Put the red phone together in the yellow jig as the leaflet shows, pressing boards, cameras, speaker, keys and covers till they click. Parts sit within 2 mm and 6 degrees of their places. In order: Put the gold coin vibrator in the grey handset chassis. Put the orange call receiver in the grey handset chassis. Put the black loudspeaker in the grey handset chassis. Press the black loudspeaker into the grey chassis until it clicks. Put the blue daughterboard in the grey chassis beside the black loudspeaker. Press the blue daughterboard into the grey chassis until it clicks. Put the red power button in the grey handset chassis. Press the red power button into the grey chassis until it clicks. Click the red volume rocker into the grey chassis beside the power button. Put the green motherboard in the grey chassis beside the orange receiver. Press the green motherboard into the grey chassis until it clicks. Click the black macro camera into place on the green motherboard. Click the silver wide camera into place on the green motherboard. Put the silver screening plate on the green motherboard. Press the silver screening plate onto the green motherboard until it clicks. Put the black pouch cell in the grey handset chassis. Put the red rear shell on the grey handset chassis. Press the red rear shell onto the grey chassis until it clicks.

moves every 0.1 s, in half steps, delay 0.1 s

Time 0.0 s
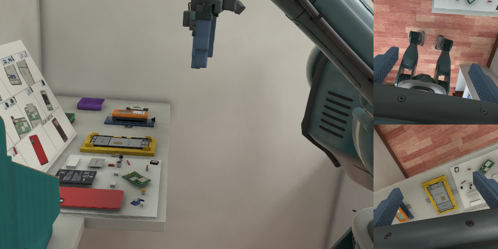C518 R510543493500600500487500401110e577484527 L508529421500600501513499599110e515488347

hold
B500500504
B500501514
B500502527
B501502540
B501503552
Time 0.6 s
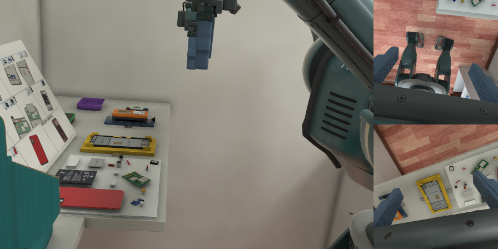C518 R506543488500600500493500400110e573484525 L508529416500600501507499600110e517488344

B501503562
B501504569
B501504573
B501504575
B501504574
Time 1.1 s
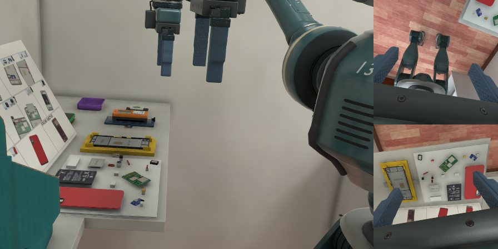C518 R489543461500600500517500402110e546484515 L509529392500600501483499598110e534488325

B501504571
B501504565
B501503557
B501502546
B500502534
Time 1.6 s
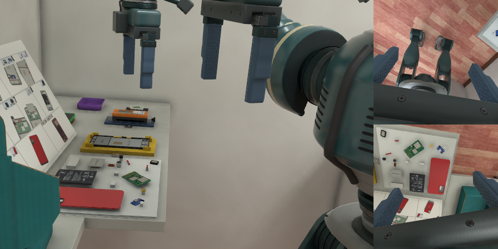C518 R479543432500600500541500409110e521484496 L515529369500600501459499591110e558488310

B500501521
B500501508
hold
hold
hold
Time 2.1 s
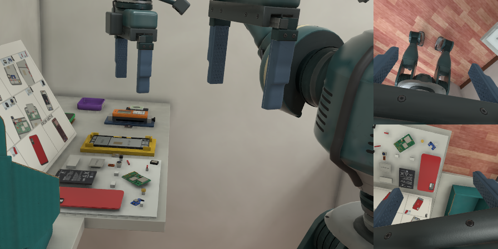C518 R478543425500600500545500411110e515484490 L518529365500600501454499589110e565488307

hold
R501522507500512500500
R504546515500526500500
R505560519500550500500
R505564519500572500500
R505562519500584500500
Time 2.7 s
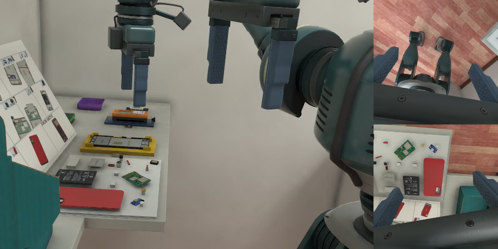C518 R479551428500600500527500404110e515485493 L517529365500600501455499589110e564488307

R505560519500586500500
R505558518499586502500
R505558518499584502500
R505560518500584500500e494506499
R504562517500582500500e487510499
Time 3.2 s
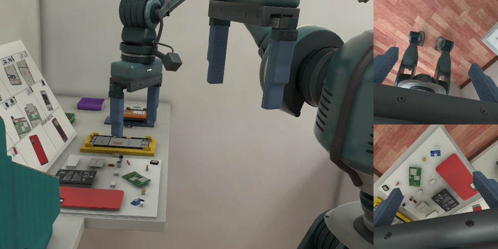C518 R480568433500600500450500413110e516484492 L518529365500600501454499589110e564488307

R503560514500562500500e486506492
R502548510500538500500e488500488
R502528505500518500500
hold
R500500500
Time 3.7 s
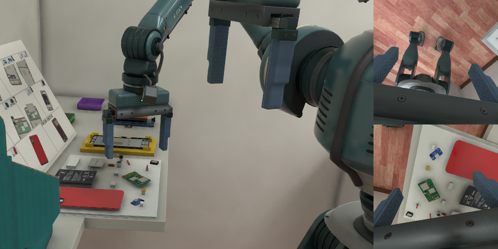C518 R481581436500600500415500447110e513485491 L518529365500600501455499589110e564488307

hold
R502502501500500500460
R508520501500500500460
R514542504500500500460e483520504
R520564504500500500460e472534505
R522574505500500500460e467532495
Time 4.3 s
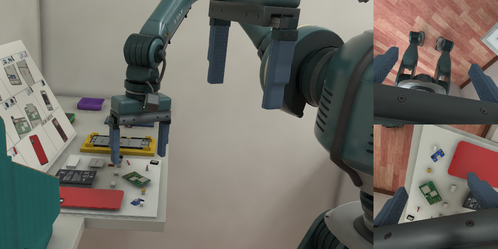C518 R483585436500600500415500447088e511487491 L518529364500600501454499589110e564488307

R515566504500500500460
R507550503500500500460
R504526500500498500460
R500508500500500500467
R500500500500500500500
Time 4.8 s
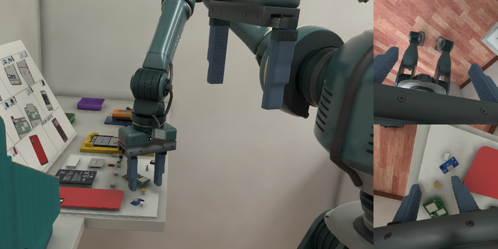C518 R486600437501600500415501447043e504493488 L517529365500600501454499589110e564488307

hold
hold
hold
hold
R498508499
R498516499
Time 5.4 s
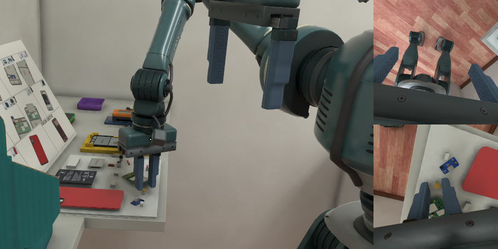C518 R486600437501600500415501447019e504493488 L518529365500600501454499589110e564488307

R500514500
hold
hold
hold
R500500500500500500489
hold
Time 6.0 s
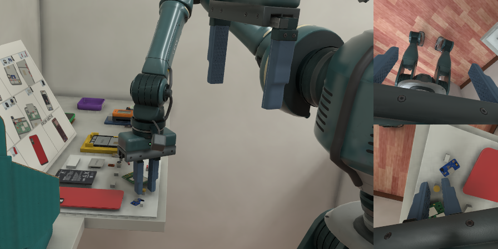C518 R486603437501600500415501447019e503494487 L518529365500600501454499589110e564488307

hold
hold
R498488506500504500500
R497468516500508500497
R494462543500520500500
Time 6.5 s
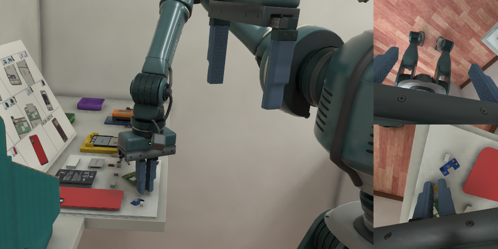C518 R486602438501600500415501448009e503494488 L517529365500600501454499589110e564488307

R493470582500538500500e564496569
R489484613500554500500e576496572
R488494630500564500500e577492559
R487498636500572500500e570486539
R486500640502578501500
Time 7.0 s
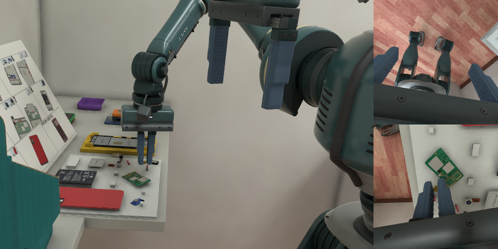C518 R483595460500600499401500483009e520492504 L518529365500600501455499589110e564488307

R486500640503578499500
R485500642503576499500
R486500633502568501500
R486502623502558501500
R489510597503542499500
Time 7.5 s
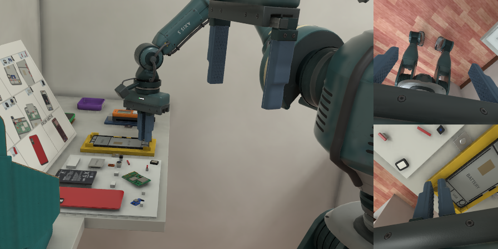C518 R479596496500600499413501550009e533490510 L518529365500600501454499589110e564488307

R494518565503526499500
R497518533502512501500
R499510513502504501500
hold
R500500500
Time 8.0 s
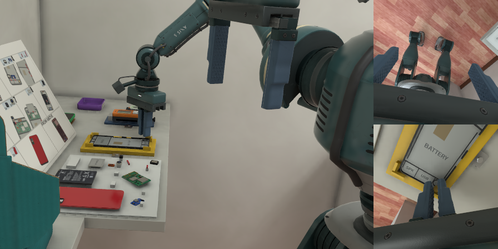C518 R477599511500600499427501568009e533494513 L518529365500600501454499589110e564488307

hold
R500504500
R498512499
R496516498
R497514497
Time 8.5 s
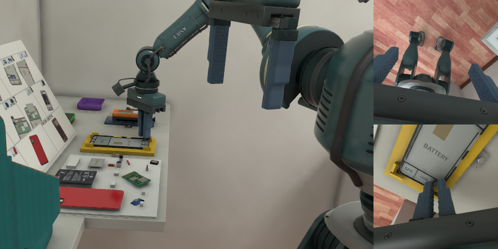C518 R477601511501600500427501568009e532494513 L518529365500600501454499589110e564488307

R498508499
hold
R500500500
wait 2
R500500500500500500506
hold
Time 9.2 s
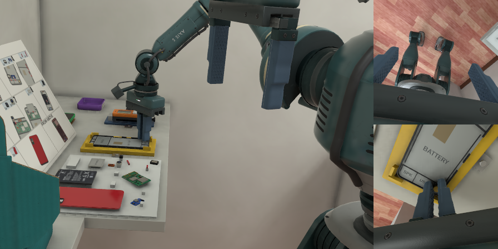C518 R477602511500600500427501568009e531496513 L518529365500600501454499589110e564488307

hold
hold
R500496500
R500488500
R500484500
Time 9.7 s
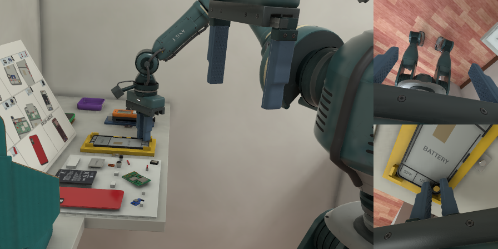C518 R477602511501600500427501568015e531495513 L518529365500600501454499589110e564488307

hold
hold
hold
R494488484500506500500
R486474466500514500500
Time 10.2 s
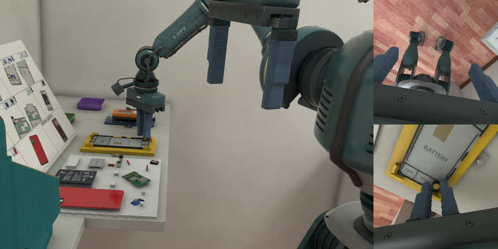C518 R477600511501600500427501569015e532494513 L518529365500600501454499589110e564488307

R476476435500534500500e473476471
R467488410500554500500
R458496390500570500500
R454498384499578502500
R459504389499574502500e431482422
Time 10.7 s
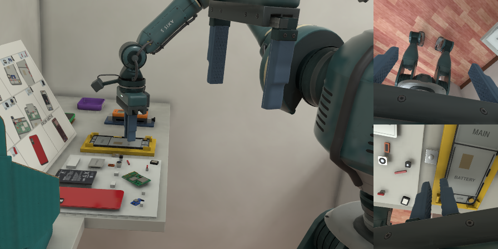C518 R468595489501600500464500593015e523489504 L518529365500600501454499589110e564488307

R466512403499560502500e438494432
R476524433499540502500e454514465
R486532466497522501500
R494522489497510501500
hold
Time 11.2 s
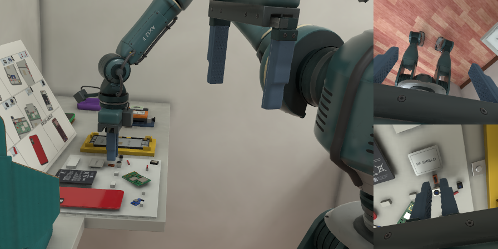C518 R462601470500600500504500600015e509489490 L518529365500600501455499589110e564488307

hold
R499500502500500500500
hold
R500502500
R502510501
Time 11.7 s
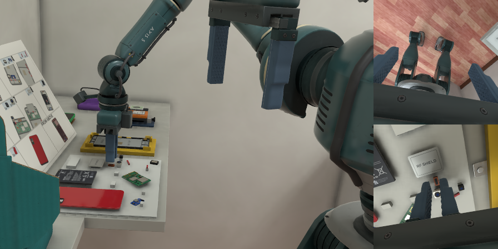C518 R462601471500600500504500600015e508490490 L517529365500600501454499589110e564488307

R502518501
R501518503
R501514503
hold
hold
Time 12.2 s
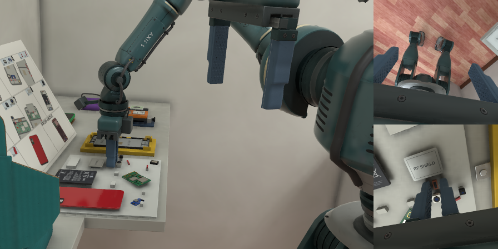C518 R462605471500600500504500600015e506492490 L518529365500600501454499589110e564488307

hold
R500500500500500500492
hold
hold
hold
R499488502500506500500
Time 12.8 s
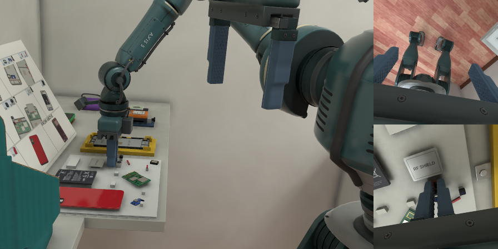C518 R462605471500600500504500600007e506492490 L518529365500600501454499589110e564488307

R498466506500516500500
R486456522500536500500
R473460547500564500500
R464474563500582500500
R463488567500586500500
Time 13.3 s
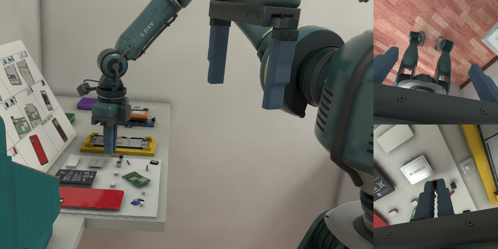C518 R459597476500600500532500595007e510488490 L518529364500600501454499589110e564488307

R463496567501586498500
R463500565500586500500
R463502567500586500500
R459506570500586500500
R465512561500572500500
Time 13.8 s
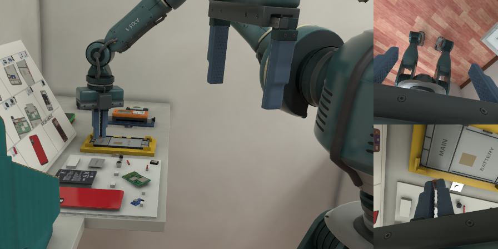C518 R449596494500600499591500542007e506492490 L518529365500600501454499589110e564488307

R475522544500546500500
R487522525502524501500
R495512511
hold
hold
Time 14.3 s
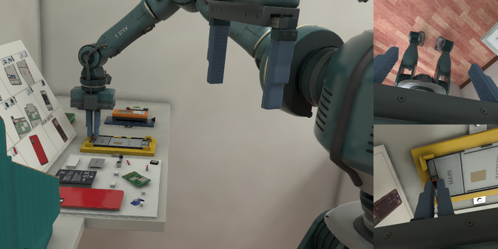C518 R443600504501600500600499503007e501500490 L517529365500600501454499589110e564488307

hold
R500510500
R498518499
R500514500
hold
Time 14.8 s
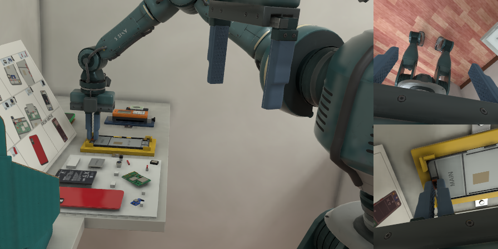C518 R443602504500600500600500504007e500501490 L518529365500600501454499589110e564488307

hold
R503500499
R505498498
R502500501
R497502501
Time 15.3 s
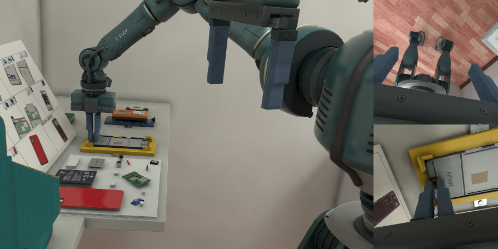C518 R444602504500600500600500504007e501500490 L518529365500600501455499589110e564488307

hold
R499502502
hold
hold
R497498501
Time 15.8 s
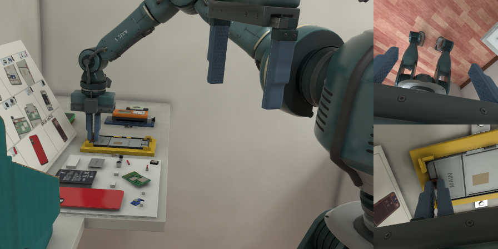C518 R443602504500600500600500504007e500501490 L518529365500600501454499589110e564488307

R496496500
R498498499
R503502499
hold
hold
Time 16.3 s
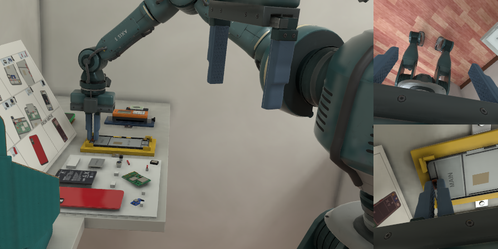C518 R443602504500600500600500504007e500501490 L518529365500600501454499589110e564488307

hold
R500500500500502500506
hold
R500500500500500500500
hold
R500496500
R500488500
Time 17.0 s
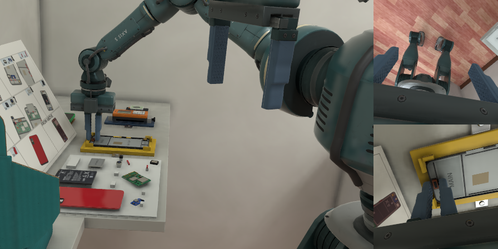C518 R443602504500600500600500503013e500501490 L518529365500600501454499589110e564488307

R500486500500498500500
hold
hold
hold
R512486492500494500512
